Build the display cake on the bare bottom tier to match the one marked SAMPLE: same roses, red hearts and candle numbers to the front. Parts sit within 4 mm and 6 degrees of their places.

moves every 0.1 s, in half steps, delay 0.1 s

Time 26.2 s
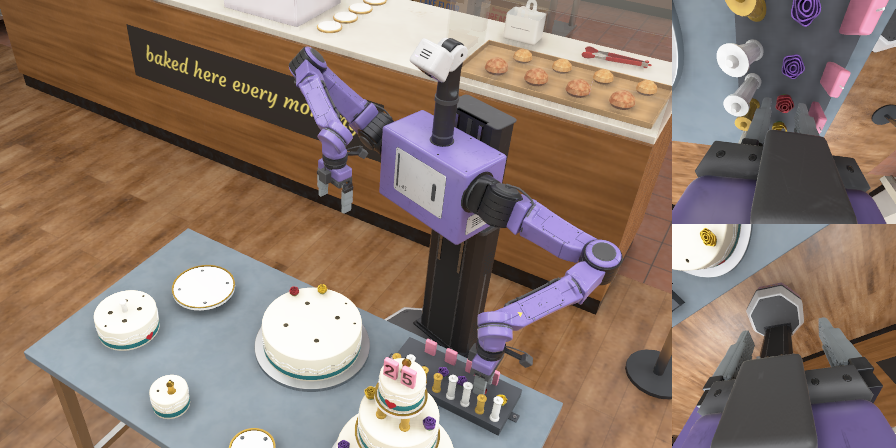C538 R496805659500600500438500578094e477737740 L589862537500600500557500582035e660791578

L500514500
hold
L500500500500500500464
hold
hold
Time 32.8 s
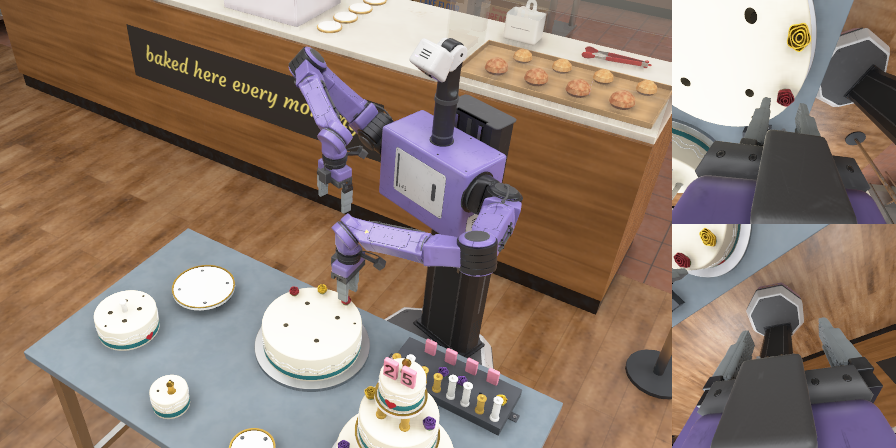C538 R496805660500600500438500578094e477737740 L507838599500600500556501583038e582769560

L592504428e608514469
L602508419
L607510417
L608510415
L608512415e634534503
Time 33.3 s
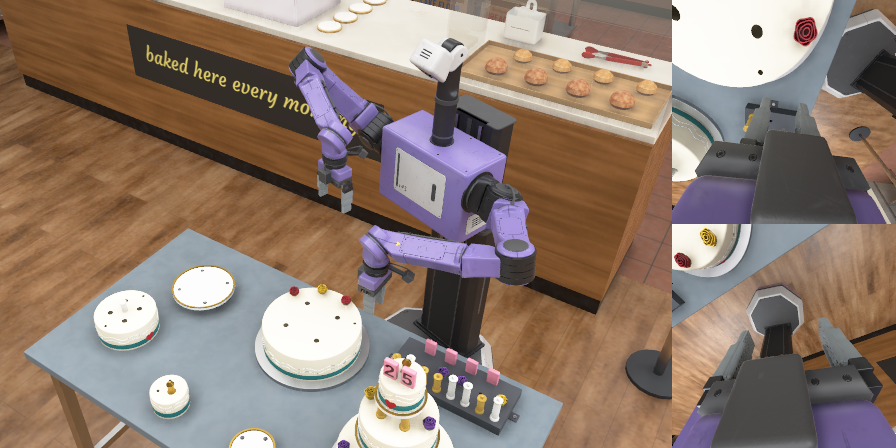C538 R496805659500600500438500578094e477737740 L525838585499600500556500583038e603771556

L606510414
L608512415
L608512415
L607516417
L602522419
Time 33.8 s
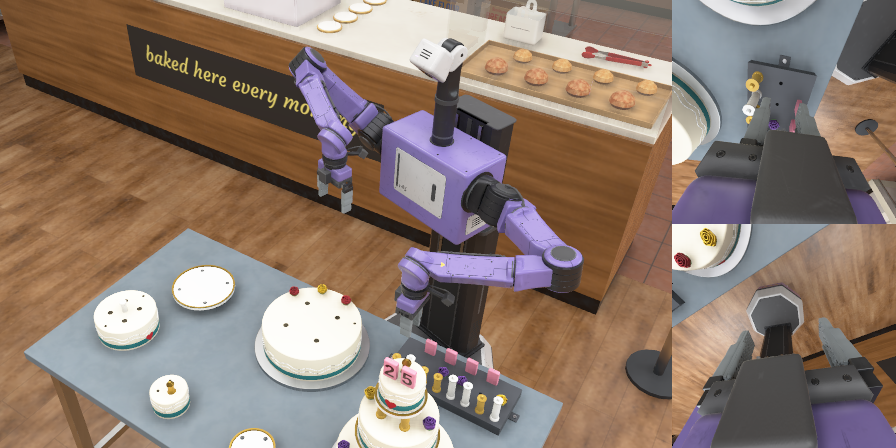C538 R496805659500600500438500578094e477737740 L550841565499600500556500583038e636780561

L593528427
L572526442
L550520459
L528512479
L513506490
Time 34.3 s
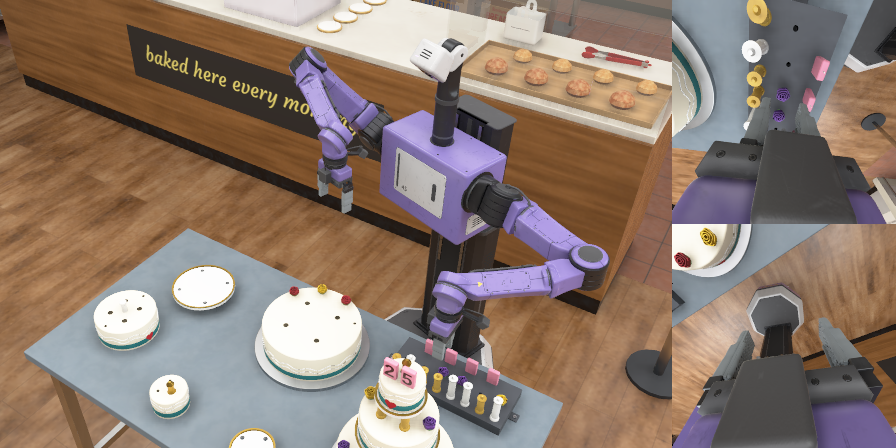C538 R497805659500600500438500578094e477737740 L566846552500600500556500583038e649785568

hold
hold
hold
L500510500
L500524500
L500548500
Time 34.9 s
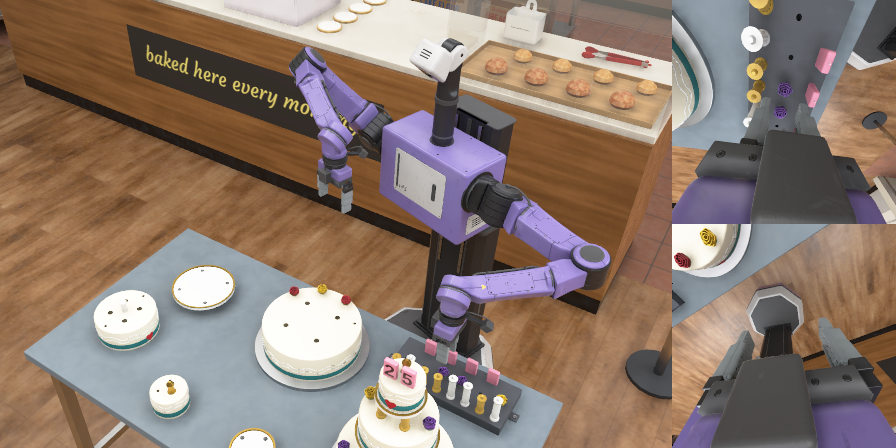C538 R496805659500600500438500578094e477737740 L567847552500600500556500583038e649785568

L500564500500502500500
L501574503
L501572503
L502560501
L500544500
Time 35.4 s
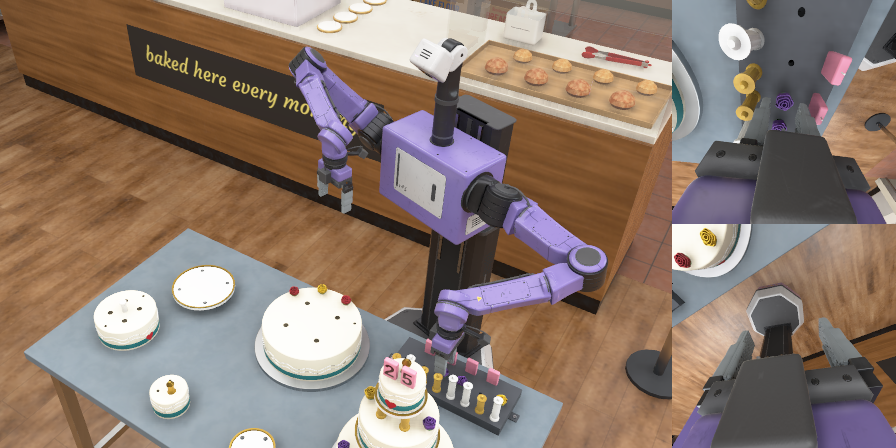C538 R496805659500600500438500578094e477737740 L567859552501600500557500582038e647786567

L500524500
hold
hold
L500500500500500500462
hold
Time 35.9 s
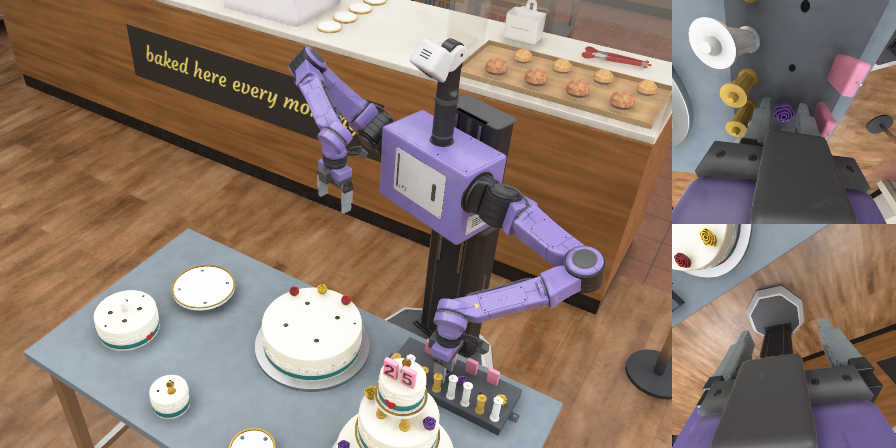C538 R496805659500600500438500578094e477737740 L567865552500600500557500582038e646786566

hold
hold
L500496500
L500484500
L500468500
L500438500
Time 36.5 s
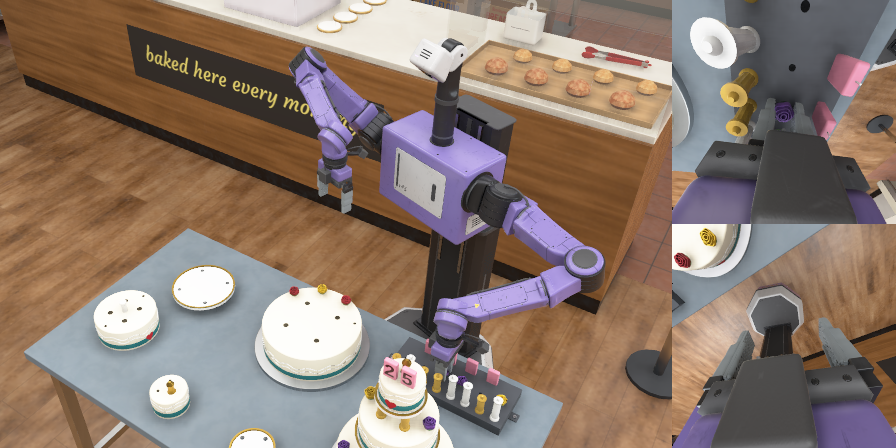C538 R496805659500600500438500578094e477737740 L567864552500600500557500582025e647786566

L497416501
L492406505
L480414512
L454428525
L427440540
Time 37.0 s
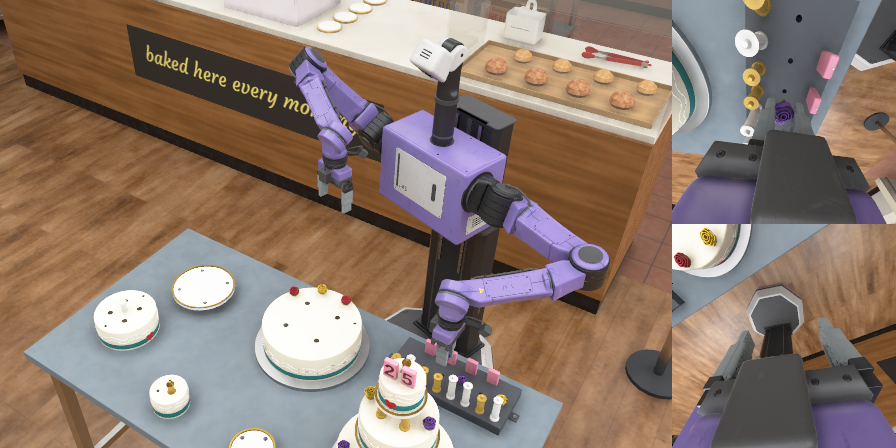C538 R497805659500600500438500578094e477737740 L565847553500600500557500582025e647784566

L403452551
L391458559e398462454
L386470561
L385480565
L383488564
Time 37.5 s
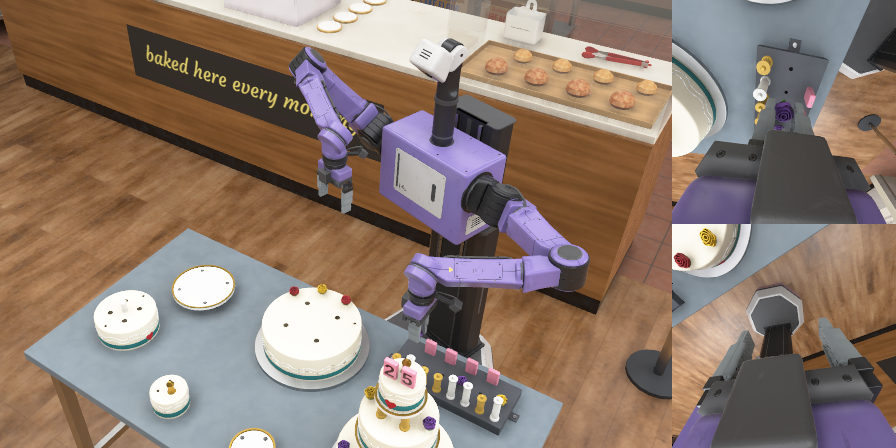C538 R496805659500600500438500578094e477737740 L544838564501600500557499582025e624776557

L381490563e372470487
L381490563501498503500e370476497
L386490563e378478506
L399492555e392484512
L419496544
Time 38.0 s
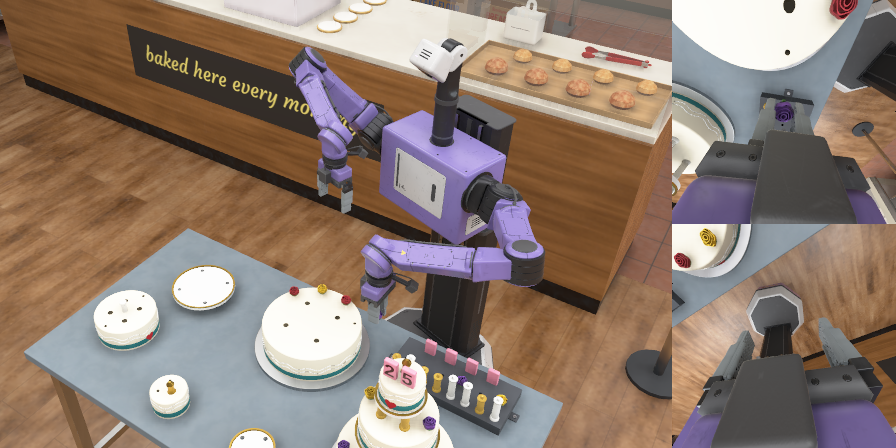C538 R496805659500600500438500578094e477737740 L522835576501600500556499583025e602771556

L446506528
L471516514
L490516505
hold
hold
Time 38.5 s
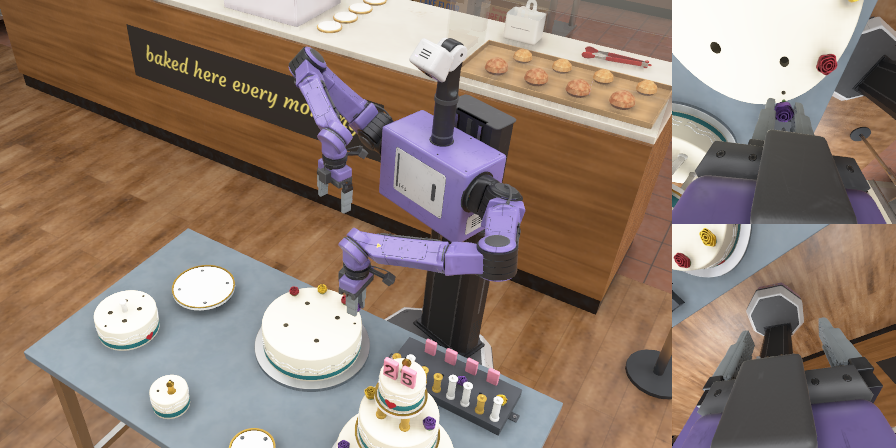C538 R496805659500600500438500578094e477737740 L510837582500600500556500583025e589770558

L500500500
hold
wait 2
L500510500
L500522500
L500530500
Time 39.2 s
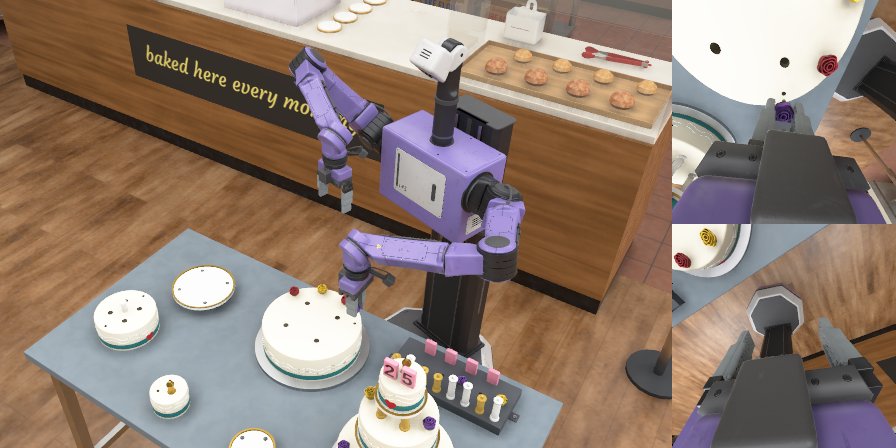C538 R496805659500600500438500578094e477737740 L510838582500600500556500583025e589770558

L501532498
L500532500
L500532500
L500532500e499520497
L500530500
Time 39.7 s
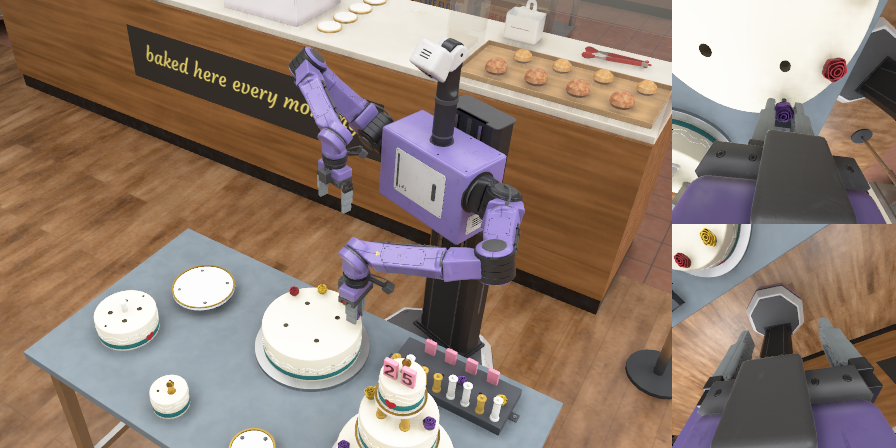C538 R496805659500600500438500578094e477737740 L510845582500600500556500583025e588773558

hold
hold
L500502500
hold
hold
L500500500500500500510
